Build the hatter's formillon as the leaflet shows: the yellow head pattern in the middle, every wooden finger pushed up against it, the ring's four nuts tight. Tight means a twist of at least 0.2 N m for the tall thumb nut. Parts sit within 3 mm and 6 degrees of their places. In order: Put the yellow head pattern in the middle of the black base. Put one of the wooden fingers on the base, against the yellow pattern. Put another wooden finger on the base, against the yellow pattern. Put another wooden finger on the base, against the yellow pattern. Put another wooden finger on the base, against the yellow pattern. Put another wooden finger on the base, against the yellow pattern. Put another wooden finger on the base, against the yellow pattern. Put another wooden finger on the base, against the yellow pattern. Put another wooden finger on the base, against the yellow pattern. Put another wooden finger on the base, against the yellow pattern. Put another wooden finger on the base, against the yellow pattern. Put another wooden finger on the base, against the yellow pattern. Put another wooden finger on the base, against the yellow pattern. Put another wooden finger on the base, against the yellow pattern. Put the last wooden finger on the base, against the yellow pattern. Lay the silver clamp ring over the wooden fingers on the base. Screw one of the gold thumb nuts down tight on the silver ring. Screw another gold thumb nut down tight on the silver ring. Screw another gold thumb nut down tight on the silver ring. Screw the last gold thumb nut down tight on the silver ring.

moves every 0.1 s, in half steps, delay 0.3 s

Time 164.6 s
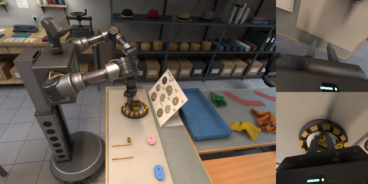C538 R500709485500600500581500558024e491603435 L502696541500600500407500463035e458599575

R499500498500622500500
R499500498500620500500
R499500498502622499500
R499500498502622499500e506524489
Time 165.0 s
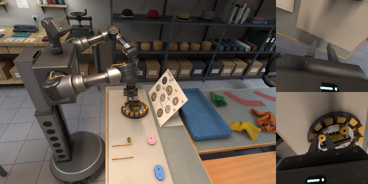C538 R500709485500600500599500483024e493610432 L502696541500600500407500463035e458599575

R499500498500622500500
R499500498500620500500e500506500
R499500498500620500500
R499500498500618500500e500498500
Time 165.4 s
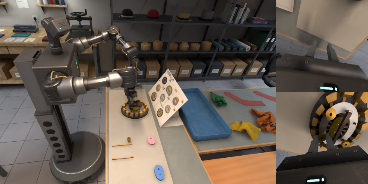C538 R500709485501600500548500412024e495615429 L502696541500600500407500463035e458599575

R499500498501620502500e499494503
R497500499500622500500e499494503
R499500498500620500500e500500500
R499500498500620500500e500500500
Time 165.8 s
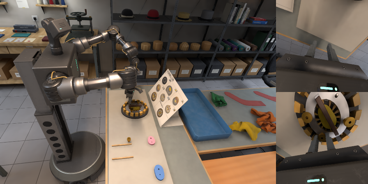C538 R500709485500600500451500413024e494615429 L502696541500600500407500463035e458599575

R499500498500622500500e501502497
R499500498500620500500e500502500
R499500498500622500500e501502497
R499500498500622500500e501500497
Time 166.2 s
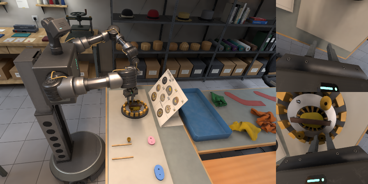C538 R500709485500600500404500472024e494615429 L502696541500600500407500463035e458599575

R497500499500620500500
R497500499500620500500e501504497
R499500498500610500500e501500497
R499500498500570500500
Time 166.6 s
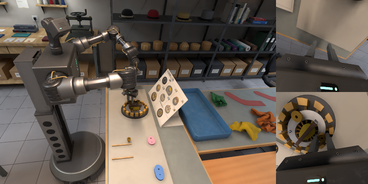C538 R499709485500600500419500558024e495617429 L502696541500600500407500463035e458599575

R499500498500526500500
hold
hold
R497500499500450500510
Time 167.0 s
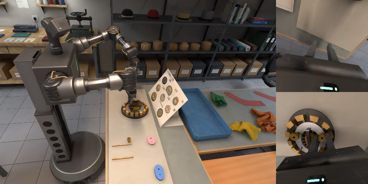C538 R499709485500600500460500592024e495617429 L502696541500600500407500463035e458599575

R497500499500400500508e496474506
R497500499500382500500
R500498500500380500500
R501498502500380500500e492470512
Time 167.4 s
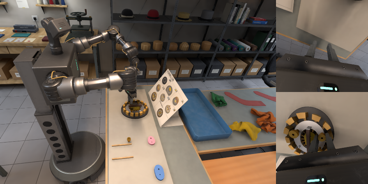C538 R499709485500600500431500573030e494615430 L502696541500600500407500463035e458599575

R500500500500382500500
R500500500500382500500e491468513
R500500500500382500500
R500498500500382500500
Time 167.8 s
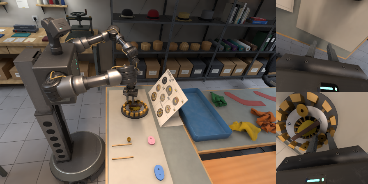C538 R499709485500600500402500481032e493609432 L502696541500600500407500463035e458599575

R500498500500382500500
R499500498500382500500
R500500500500382500500e499498503
R500500500500382500500
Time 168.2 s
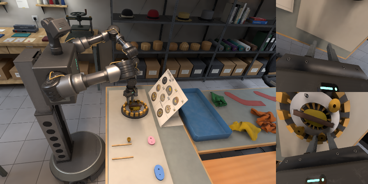C538 R499709485500600500451500413032e491603435 L502696541500600500407500463035e458599575

R500500500500384500500e501500497
R500498500500382500500e501500497
R500500500500382500500e501502497
R500500500500382500500e500500500
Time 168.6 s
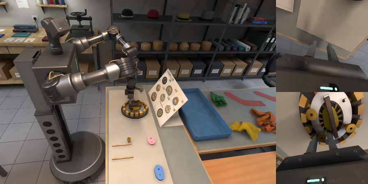C538 R499709485500600500536500407032e490602436 L502696541500600500407500463035e458599575

R498500501500380500500e500498500
R500500500500380500500e501500497
R500500500500382500500e501502497
R499500498500382500500e501502497
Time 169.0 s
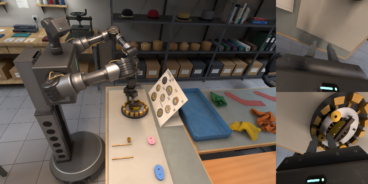C538 R499709485500600500591500459032e491602435 L502696541500600500407500463035e458599575

R500498500500382500500e501500497
R500500500500382500500
R500500500500384500500e500500500
R498500501500382500500
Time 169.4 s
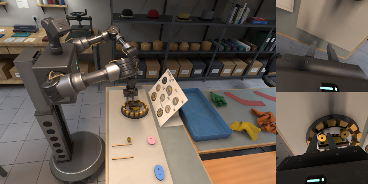C538 R499709485500600500590500544032e491602435 L502696541500600500407500463035e458599575

R500500500500398500484
R500498500500476500500
R500498500500562500500
R499498498500604500500
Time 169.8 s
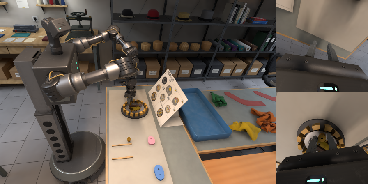C538 R499709485500600500527500596030e490601436 L502696541500600500407500463035e458599575

R499498498500612500500
R499500498501612502500
R499500498500610500500
R499500498500612500500
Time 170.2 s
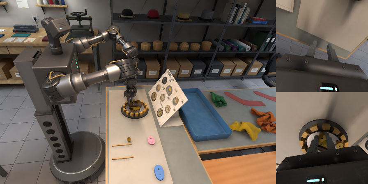C538 R499709485500600500578500563024e492605434 L502696541500600500407500463035e458599575

R499500498500612500500
R499500498500610500500
R499500498500610500500
R499500498500612500500
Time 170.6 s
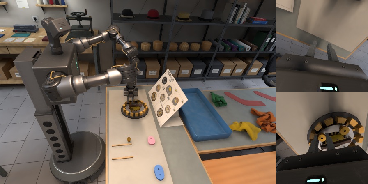C538 R500709485500600500599500486024e494611431 L502696541500600500407500463035e458599575

R499500498500612500500e501508497
R499500498500612500500e500500500
R499500498500610500500e500498500
R499500498500612500500e500500500
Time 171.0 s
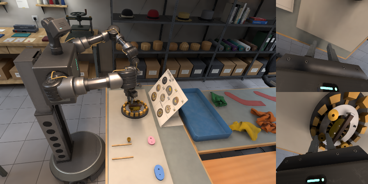C538 R500709485500600500557500418024e494616429 L502696541500600500407500463035e458599575

R499500498500610500500e500502500
R499500498500610500500e500500500
R499500498500604500500
R499500498500564500500
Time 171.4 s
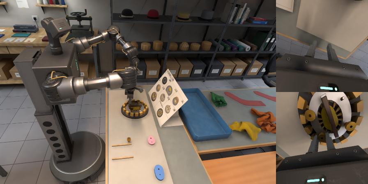C538 R500709485500600500478500402024e494616429 L502696541500600500407500463035e458599575

R499500498500524500500
hold
hold
R499500498500548500500e497486503
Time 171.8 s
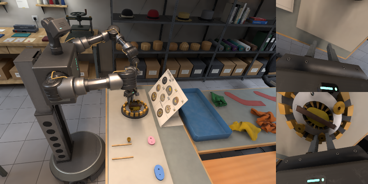C538 R500709485500600500434500425024e495617429 L502696541500600500407500463035e458599575

R497500499500596500500e499490503
R497500499500616500500e499494503
R499500498500608500500
R499500498500568500500
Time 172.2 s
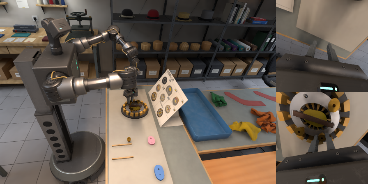C538 R500709485500600500412500452024e495616429 L502696541500600500407500463035e458599575

R497500499500526500500
R498500501
hold
hold
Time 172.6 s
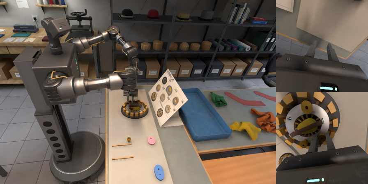C538 R500709485500600500400500502024e495617429 L502696541500600500407500463035e458599575

R498500501501546502500e498486501
R498500501501594502500e499492503
R498498501500612500500e500496500
R500498500500604500510
R499500498500566500500
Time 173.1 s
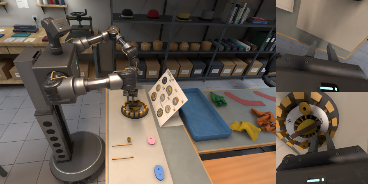C538 R499710485500600500403500525026e495616429 L502696541500600500407500463035e458599575

R500500500
R498500501500504500500
R498496501
R500482500
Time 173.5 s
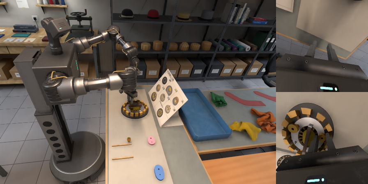C538 R499709485500600500434500575035e495617429 L502696541500600500407500463035e458599575

R502466499e498472496
R500464496500496500500e498464495
R499472487500490500500e498464490
R499486463500470500500e500464471
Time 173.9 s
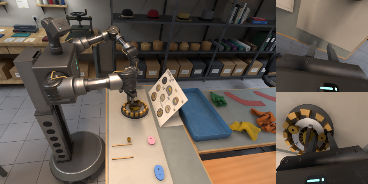C538 R499707485500600500434500576035e495614428 L502696541500600500407500463035e458599575

R501496436500446500500e504466446
R504498408501426502500
R504498393501412502500
R503500386500406500500
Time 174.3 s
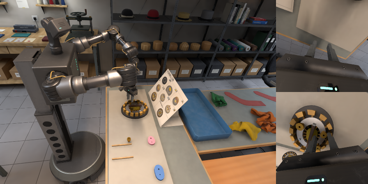C538 R499702479500600500423500564035e495607422 L502696541500600500407500463035e458599575

R502500389500406500500
R501500387498404501500
R501500387498404501500
R502500389500404500500
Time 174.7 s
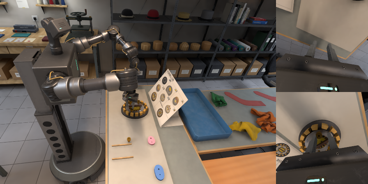C538 R500702457500600500400500505035e495603400 L502696541500600500407500463035e458599575

R504498388500406500500
R503500386500404500500e465506395
R502500389500406500500e460522393
R501500392499406498500 L500500500
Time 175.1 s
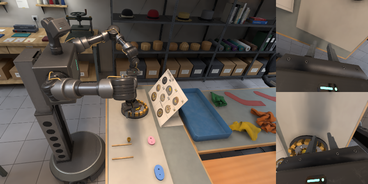C538 R501702432500600500422500438035e490601378 L502696541500600500407500463035e458599575

R501502401499414498500
R501514425498434501500e466518441
R501528453498458501500e483536462
R501538478498480501500
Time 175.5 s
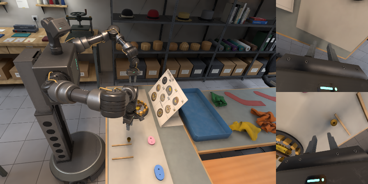C538 R501702409500600501479501402035e480604357 L502696541500600500407500463035e458599575

R501542493499494498500
R500528500
R500510500
hold
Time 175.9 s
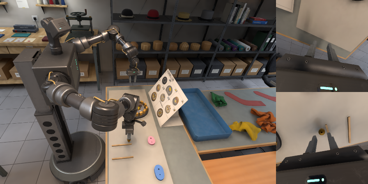C538 R501710400500600500506500400035e478611352 L502696541500600500407500463035e458599575

hold
hold
hold
R501500502
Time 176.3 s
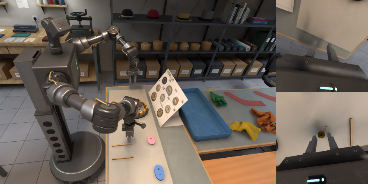C538 R502711400501600500506500400035e479612352 L502696541500600500407500463035e458599575

hold
R499498503
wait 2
R500500500
R500508500
R498522501e503528501
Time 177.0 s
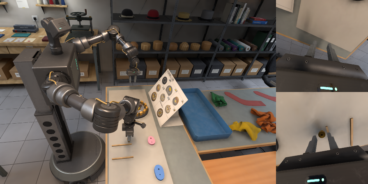C538 R501711400501600500506500400035e479612352 L502696541500600500407500463035e458599575

R498528501e503534497
R500524500e502524499
R500514500500500500484
hold
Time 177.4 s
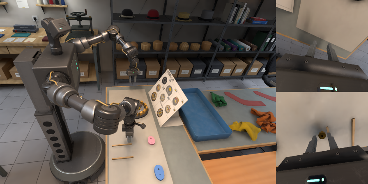C538 R501715400500600500506500400035e479616352 L502696541500600500407500463035e458599575

R500498500
hold
hold
R500500500500500500492
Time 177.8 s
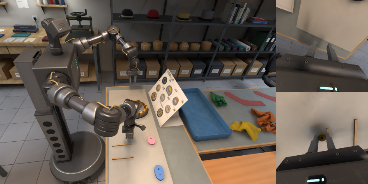C538 R501716400500600500506500400025e479617352 L502696541500600500407500463035e458599575

R500488500
R500466500
R500440504500496500500
R502416510500490500500
R507420525500470500500
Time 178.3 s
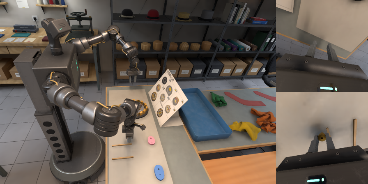C538 R501713400500600500506500400024e479615352 L502696541500600500407500463035e458599575

R513446549498444501500
R521472570498422501500e537466567
R526488585500408500500
R525498590500400500500
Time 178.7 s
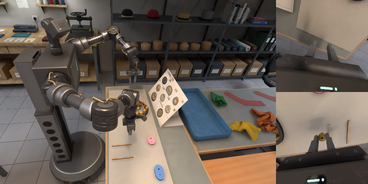C538 R503698406501600500529500404024e479607355 L502696541500600500407500463035e458599575

R525500590500400500500
R525498590500398500500
R525500588502398499500e526486591
R525500588502398499500
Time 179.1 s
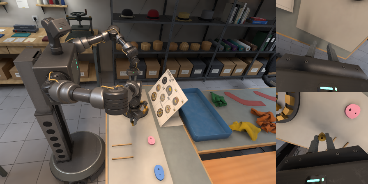C538 R509697424500600500585500447024e488603373 L502696541500600500407500463035e458599575

R525498590500398500500
R525498588500400500500
R525500588502400499500
R525500583502402499500
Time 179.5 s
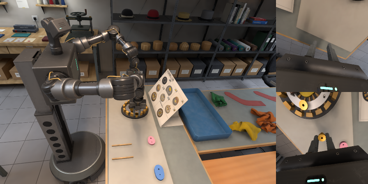C538 R514697443500600500598500520024e493600393 L502696541500600500407500463035e458599575

R522500578500410500500
R518504558499432498500
R510514537502458499500
R505528515502482499500
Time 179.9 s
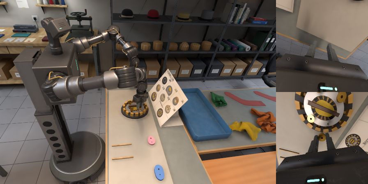C538 R519697461499600500561500579024e494599412 L502696541500600500407500463035e458599575

R502540504500494500500
R499534498
R497518499
R500502500
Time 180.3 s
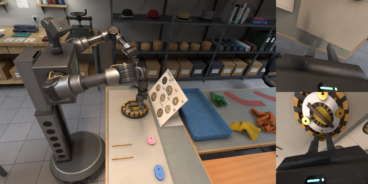C538 R521703466500600500545500590024e494603419 L502696541500600500407500463035e458599575

hold
hold
hold
hold
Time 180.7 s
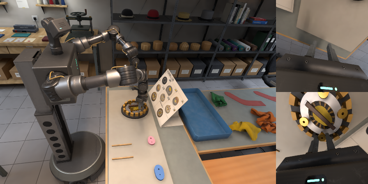C538 R521705466500600500545500590024e495604419 L502696541500600500407500463035e458599575

hold
hold
R497500499500496500500
R497504499500486500500
R499508498500480500500
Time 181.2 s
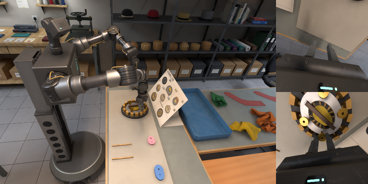C538 R521705466500600500544500590024e495604419 L502696541500600500407500463035e458599575

R500510500500478500500
R500510500500484500500
R499510498500492500500
R499510498
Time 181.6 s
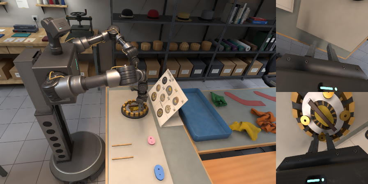C538 R521706466500600500533500595024e495604419 L502696541500600500407500463035e458599575

hold
R499504498
hold
hold
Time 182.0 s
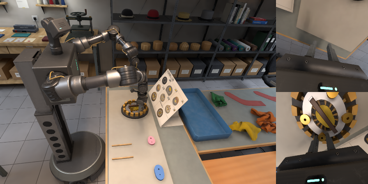C538 R521708466500600500529500596024e495606420 L502696541500600500407500463035e458599575

R499502498500550500500
R499502498500600500500e505518487
R499502498500618500500
R499502498500620500500
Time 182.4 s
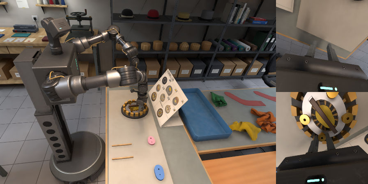C538 R521708466500600500552500586024e495607419 L502696541500600500407500463035e458599575

R499502498500622500500
R499502498500624500500
R499502498500620500500
R499502498500620500500e503522492
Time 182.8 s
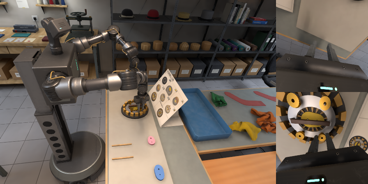C538 R521708466500600500597500524024e496612416 L502696541500600500407500463035e458599575

R499502498500622500500e501508497
R499502498500624500500e500500500
R499502498500622500500e500502500
R499502498500620500500e500502500
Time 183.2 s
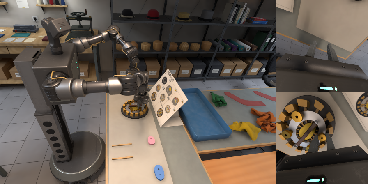C538 R521709466500600500573500431024e497616415 L502696541500600500407500463035e458599575

R499500498500622500500e500502500
R499502498500622500500e500498500
R499500498500620500500e500498500
R499500498500620500500e500502500
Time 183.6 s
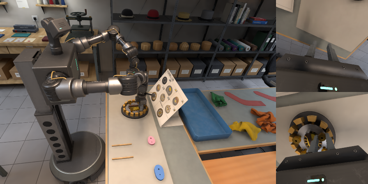C538 R521709466500600500503500400024e497616415 L502696541500600500407500463035e458599575

R499500498500620500500e500502500
R499500498500622500500e500502500
R499500498500622500500e500500500
R499500498500620500500e500502500
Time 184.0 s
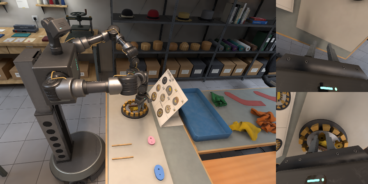C538 R521709466500600500424500435024e497616415 L502696541500600500407500463035e458599575

R499500498500620500500e500500500
R499500498500620500500e500498500
R499500498500620500500e500502500
R499500498500620500500e500502500
